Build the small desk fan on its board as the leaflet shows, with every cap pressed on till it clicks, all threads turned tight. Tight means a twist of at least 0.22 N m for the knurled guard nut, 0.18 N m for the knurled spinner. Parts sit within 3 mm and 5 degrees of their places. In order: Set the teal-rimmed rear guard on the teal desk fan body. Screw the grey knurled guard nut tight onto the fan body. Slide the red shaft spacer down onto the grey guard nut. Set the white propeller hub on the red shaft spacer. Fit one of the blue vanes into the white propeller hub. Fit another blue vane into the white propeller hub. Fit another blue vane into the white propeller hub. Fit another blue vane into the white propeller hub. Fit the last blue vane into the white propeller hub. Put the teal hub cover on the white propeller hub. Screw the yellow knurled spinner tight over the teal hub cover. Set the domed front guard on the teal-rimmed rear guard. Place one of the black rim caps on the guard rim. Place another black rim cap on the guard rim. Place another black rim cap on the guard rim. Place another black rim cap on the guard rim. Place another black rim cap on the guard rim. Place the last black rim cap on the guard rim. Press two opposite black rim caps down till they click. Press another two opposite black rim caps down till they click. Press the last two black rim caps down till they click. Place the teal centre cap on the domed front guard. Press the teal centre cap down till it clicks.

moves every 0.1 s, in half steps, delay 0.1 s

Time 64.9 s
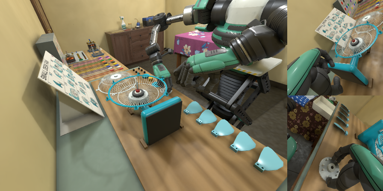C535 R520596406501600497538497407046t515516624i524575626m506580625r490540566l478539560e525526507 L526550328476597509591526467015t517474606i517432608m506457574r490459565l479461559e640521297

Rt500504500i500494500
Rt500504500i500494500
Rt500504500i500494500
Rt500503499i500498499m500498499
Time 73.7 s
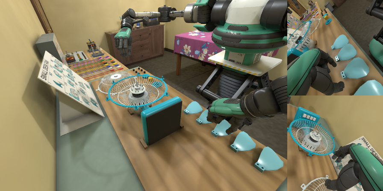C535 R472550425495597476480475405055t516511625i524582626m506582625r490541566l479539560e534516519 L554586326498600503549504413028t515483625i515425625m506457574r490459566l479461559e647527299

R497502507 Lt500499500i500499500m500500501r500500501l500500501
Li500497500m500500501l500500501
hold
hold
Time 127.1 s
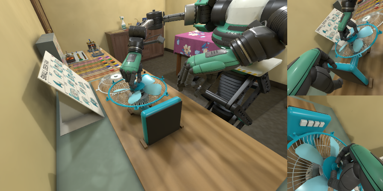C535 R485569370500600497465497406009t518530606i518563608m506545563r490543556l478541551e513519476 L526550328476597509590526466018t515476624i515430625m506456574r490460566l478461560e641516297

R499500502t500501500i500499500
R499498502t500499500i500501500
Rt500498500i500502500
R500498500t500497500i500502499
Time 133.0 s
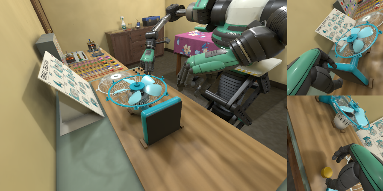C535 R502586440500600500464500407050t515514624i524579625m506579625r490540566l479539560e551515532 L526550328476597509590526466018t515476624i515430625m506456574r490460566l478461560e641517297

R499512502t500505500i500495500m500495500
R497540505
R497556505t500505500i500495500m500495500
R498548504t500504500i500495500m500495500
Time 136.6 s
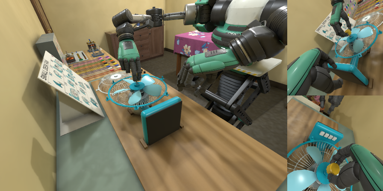C535 R486556370501600500517500401023t515526624i524563625m506565625r490543556l478541551e512516469 L526550328476597509590526466018t515476624i515430625m506456574r490460566l478461560e641517297

R499508502502500501500
R498510504
R498512504
R499510502
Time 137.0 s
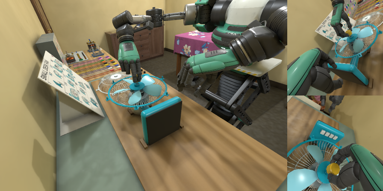C535 R485558370500600501517500401023t515526624i524563625m506565625r490543556l478541551e512516469 L526550328476597509591526466018t515476624i515430625m506456574r490460566l478461560e641517297

R500510500
R500512500
R500500500
R500498500
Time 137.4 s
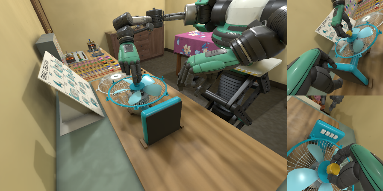C535 R485559370500600500517500401023t515526624i524563625m506564625r490543556l478541551e513517469 L526550328475597509590526466018t515476624i515430625m506456574r490460566l478461560e641517297

hold
hold
hold
hold
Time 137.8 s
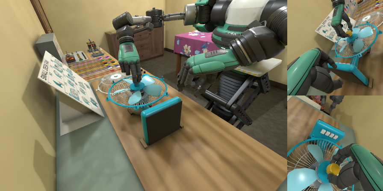C535 R485559370500600500517500401023t515526624i524563625m506564625r490543556l478541551e512517469 L526550328476597509591526466018t515476624i515430625m506456574r490460566l478461560e641517297

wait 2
R497502501
R498502499
R501502498
R503502499t500518495i499493498
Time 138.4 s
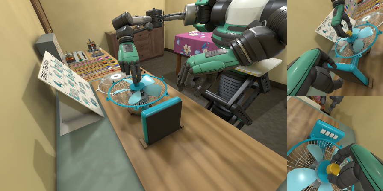C535 R485559370500600500517500401023t515526624i524563625m506564625r490543556l478541551e512517469 L526550328476597509590526466018t515476624i515430625m506456574r490460566l478461560e641517297

R504502502
R503502504
R500500504
R497500505
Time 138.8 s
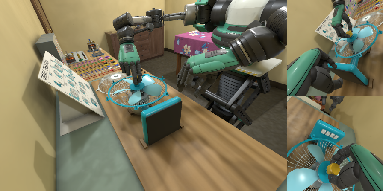C535 R486559370500600500517500401023t514526624i524563625m506565625r490543556l478541551e512517469 L526550328476597509591526466018t515476624i515430625m506456574r490460566l478461560e641517297

R496500505t503517496m500490496
R496500500
R496502498
R499502497
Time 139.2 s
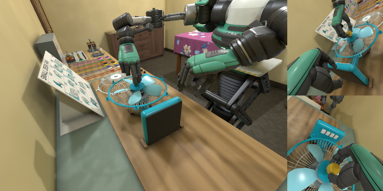C535 R485559370500600500517500401023t514527624i524564625m506566626r490543556l478541551e512517469 L526550328476597509591526466018t515476624i515430625m506456574r490460566l478461560e641517297

R503500499
R502502501
R501502503
R501502503
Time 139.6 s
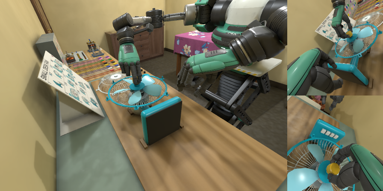C535 R485560370500600501517501401023t515526624i524564625m507565625r490543556l478541551e513517469 L526550328476597509590526466018t515476624i515430625m506456574r490460566l478461560e641517297

hold
hold
R499502502
R499506502
R499508502
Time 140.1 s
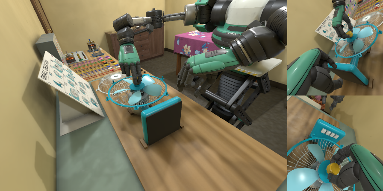C535 R485560370500600500517500401023t515527624i524564625m507565625r490543556l478541551e513517469 L526550328476597509590526466018t515476624i515430625m506456574r490460566l478461560e641517297

hold
hold
R499506502502500501500
hold
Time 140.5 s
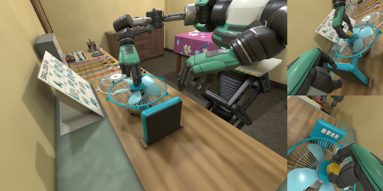C535 R485561370500600500517500401023t515527624i524564625m507565625r490543556l478541551e513518469 L526550328476597509590526466018t515476624i515430625m506456574r490460566l478461560e641517297

hold
R499508502
R498510504500506500500
R498510504500540500500
R498510504502576501500
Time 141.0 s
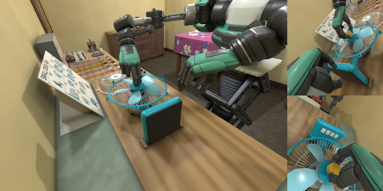C535 R485561370499600500515500401023t515527624i524564625m507565625r490543556l478541551e513518469 L526550328476597509590526466018t515476624i515430625m506456574r490460566l478461560e641517297

R498510504500592500500e503464532
R498510504500596500500
R498508504500598500500
R498508504500602500500
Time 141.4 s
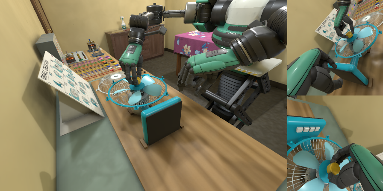C535 R486561370500600500451500413023t515527624i524564625m507565625r490543556l478541551e513511475 L526550328476597509590526466018t515476624i515430625m506456574r490460566l478461560e641517297

R498508504500604500500
R498508504500606500500e501482432
R501508503502606501500
R501508503502604501500
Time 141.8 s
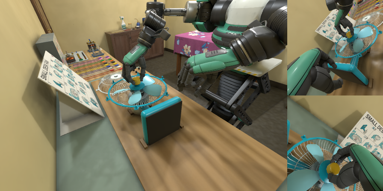C535 R485561370501600499406501467023t515527624i524564625m507565625r490543556l478541551e513508466 L526550328476597509590526466018t515476624i515430625m506456574r490460566l478461560e641517297

R501508503502576501500
R503508504502536501500
hold
hold
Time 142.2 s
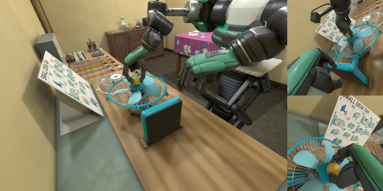C535 R485561370500600500400500509023t515527624i524564625m507565625r490543556l478541551e514507454 L526550328476597509590526466018t515476624i515430625m506456574r490460566l478461560e641517297

Rt501515496i498492498
Rt500507499i499496500m500496499
R501510503t500499500i500501500m500501500
R501510503500498500500t500499500
R501508503501480503500t500498500i500502500m500502500
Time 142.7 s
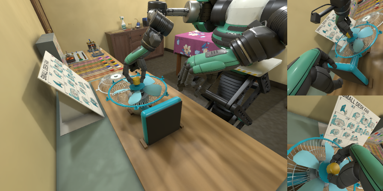C535 R485561370500600500400500509024t515526624i524565626m507566625r490543556l478541551e514507453 L526550328476597509590526466018t515476624i515430625m506456574r490460566l478461560e641517297

R500500500500458504500t500498500i500502500m500502500e495494535
R498494499498432508500t500496500i500503500m500504500
R498490499498414510500t499491500i500510500m500509500r500500503l500500503
R498492499495404511500t499487500i500512500m500511500r500499504l500499503e498504585
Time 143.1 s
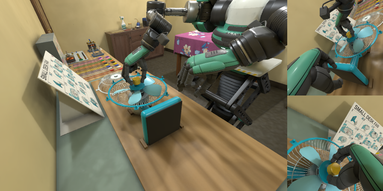C535 R485562370496600499404496474032t516522624i524569625m507570625r490543556l478541551e513507460 L526550328476597509590526466018t515476624i515430625m506456574r490460566l478461560e641517297

R498492499493402510500t500492500r500498507l501498506
R498492499492410507500t500497500r500499504l500499503
R499496497493426506500t500501500i499502500r500501503l500500503
R500496482494456504500r500500502l500500502
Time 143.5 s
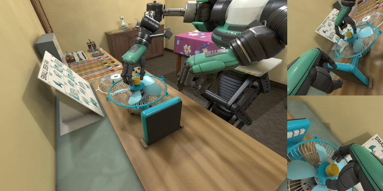C535 R485561369492599493434489425052t515512624i524579625m507580625r490541562l478540556e513509476 L526550328476597509590526466018t515476624i515430625m506456574r490460566l478461560e641517297

R502500468
R503502460
R500500462r500499502l501500501
R489500471t501507500e497496468
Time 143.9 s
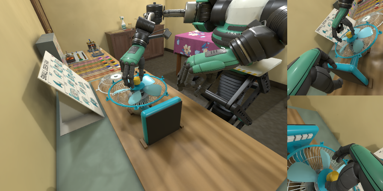C535 R485560364493599489450487414058t514507624i523580626m507580625r490541564l478540558e513510474 L526550329476597509590526466018t515476624i515430625m506456574r490460566l478461560e641517297

R479500479t500510500e498496475
R468500492t498511500l500499501e500500491
R463500503t495512499e500500496
R464502516t492508499
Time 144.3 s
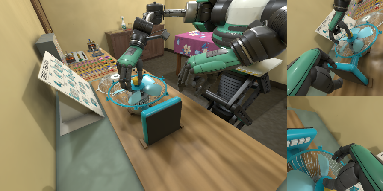C535 R482560359493599488450486415052t523513625i523580626m507580625r490540566l479539560e513510469 L526550328475597509590526466018t515476624i515430625m506456574r490460566l478461560e641517297

R468502527t489504499
R479504534t487496500
R494506537t488490501
R511506529t493486501
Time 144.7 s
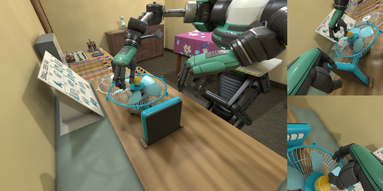C535 R477560363492599488450486415038t513527622i523580626m507580625r490540566l479539560e513510472 L526550328476597509590526466018t515476624i515430625m506456574r490460566l478461560e641517297

R521502521t498486501
R525498507t501490501
R529498496t505497501
R526500486t506501501
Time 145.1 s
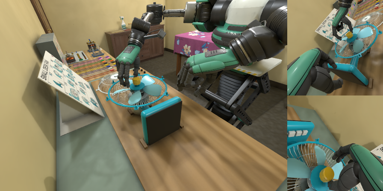C535 R481560367492599488450486415055t508510624i523580626m507580625r490540566l479539560e513510476 L526550328476597509590526466018t515476624i515430625m506456574r490460566l478461560e641517297

R521500479t507504500
R513500473t508506500
R505500469t509509500
R491500472t506511500
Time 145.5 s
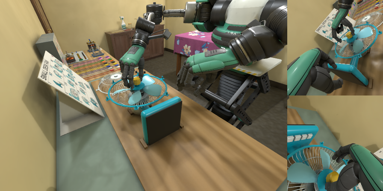C535 R485561363493599489450486415060t515505624i523580626m507580625r490540566l479539560e513510474 L526550329476597509590526466018t515476624i515430625m506456574r490460566l478461560e641517297

R479498479t502512500
R470498493t499510500
R467498504t496508500
R466500517t493505500
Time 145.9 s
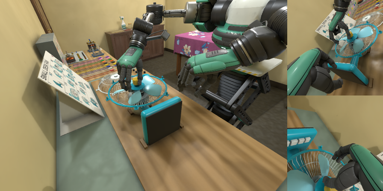C535 R482560359493599488450486415048t525517624i523580626m507580625r490540566l479539560e513511469 L526550328475597509591526466018t515476624i515430625m506456574r490460566l478461560e641517297

R468502527t490500500e500500518
R478506534t488494500e502496525
R489508537t486487501
R507508532t488481501
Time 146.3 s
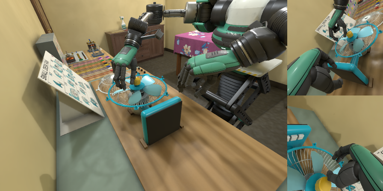C535 R478559362492599488449486415034t521531622i523580626m507580625r490540566l479539560e513510471 L526550328476597509591526467018t515476624i515430625m506456574r490460566l478461560e641517297

R521506525t493479501
R529500509t498484500
R529498496t502492500
R525500485t506501501
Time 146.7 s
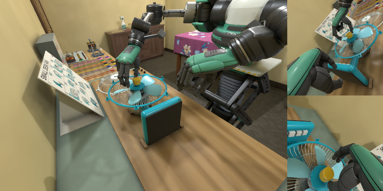C535 R481560367492599488450486415057t508508623i523580626m507580625r490540566l479539560e513510476 L526550329476597509590526466018t515476624i515430625m506456574r490460566l478461560e641517297

R520500481t506506501
R511500476t506508501
R504500473t507510501
R490500473t505512501
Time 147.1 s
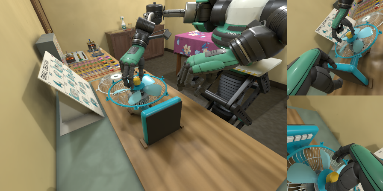C535 R485560363493599489450486415060t514505624i523580626m507580625r490540566l479539560e513510474 L526550329476597509590526466018t515476624i515430625m506456574r490460566l478461560e641517297

R479500479t502514500
R469500490t499513499
R465500504t496510499
R466500517t492506499
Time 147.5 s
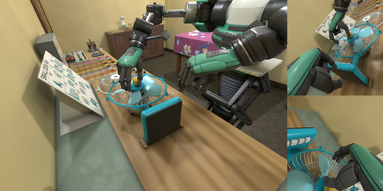C535 R483560359493599488450486415050t523515625i523580626m507580625r490540566l479539560e513511469 L526550328475597509590526466018t515476624i515430625m506456574r490460566l478461560e641517297

R469500528t490500500e501496521
R479504535t488494501
R492506536t488487501
R508506530t492482502
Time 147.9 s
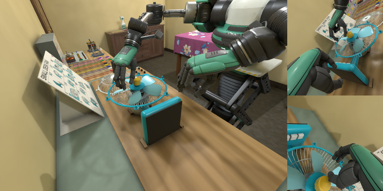C535 R477560363492599488449486415035t515529623i523580626m507580625r490540566l479539560e513510472 L526550328476597509591526466018t515476624i515430625m506456574r490460566l478461560e641517297

R521504521t497481501
R527500508t501487500
R528498497t503493500
R515500496t505501501
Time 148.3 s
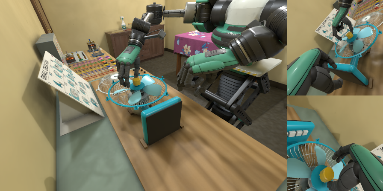C535 R481561367492599488450486415056t509509624i523580626m507580625r490540566l479539560e513511476 L526550329476597509590526466018t515476624i515430625m506456574r490460566l478461560e641517297

R505500498t506505501
R500500500t505506501
Rt505507500
R502500496t505507500
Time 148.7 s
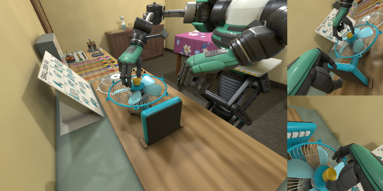C535 R483561367492599488450486415056t513509625i523580626m507580625r490540566l479539560e513510476 L526550329476597509590526466018t515476624i515430625m506456574r490460566l478461560e641517297

R510500489t505507500
R515500478t505508500
R514500471t505509500
R504500469t505511499
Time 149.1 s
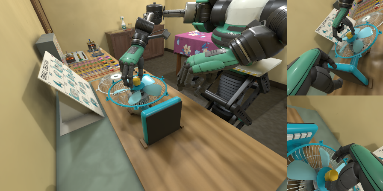C535 R485561365493599489450487415057t516508625i523580626m507580625r490540566l479539560e513510475 L526550329476597509590526466018t515476624i515430625m506456574r490460566l478461560e641517297

R489498473t502512499
R479498479t499510499
R470498493t496507499
R467500504t494504500e501496498
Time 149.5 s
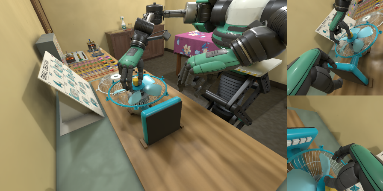C535 R483561359493599489450486415047t522518624i523580626m507580625r490540566l479539560e513511470 L526550328476597509591526466018t515476624i515430625m506456574r490460566l478461560e641517297

R466500517t491501500
R469502528t489495501
R480506533t488490501
R495506535t490485501
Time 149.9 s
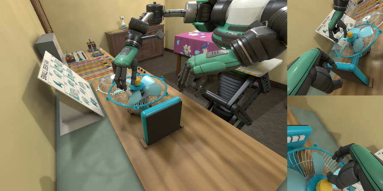C535 R478560362492599488449486415037t517528623i523580626m507580625r490540566l479539560e513510470 L526550328476597509590526466018t515476624i515430625m506456574r490460566l478461560e641517297

R511506529t494482501
R522502519t499484501
R526498506t502490500
R529498496t505500501
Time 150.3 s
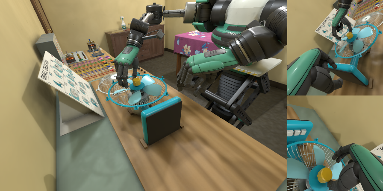C535 R480561367492599488450486415055t509510624i523580626m507580625r490540566l479539560e513511476 L526550329476597509590526466018t515476624i515430625m506456574r490460566l478461560e641517297

R524500487t505504500
R521500479t506506501
R513498473t506508500
R505498471t506510500
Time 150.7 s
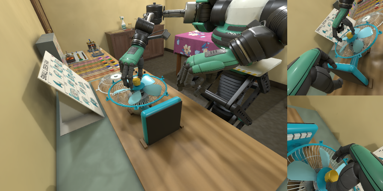C535 R485561364493599489450486415059t512506624i523580626m507580625r490540566l479539560e513511475 L526550329476597509590526466018t515476624i515430625m506456574r490460566l478461560e641517297

R490498473t504512500
R479498479t502513500
R469500490t499512500e500496487
R465500504t495510499
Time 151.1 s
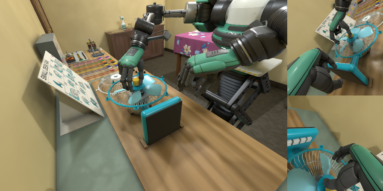C535 R483561359493599488450486415052t522513625i523580626m507580625r490540566l479539560e513511470 L526550328475597509590526466018t515476624i515430625m506456574r490460566l478461560e641517297

R466500517t492506499
R469502528t490499500
R480504533t488493501
R493506534t489487501
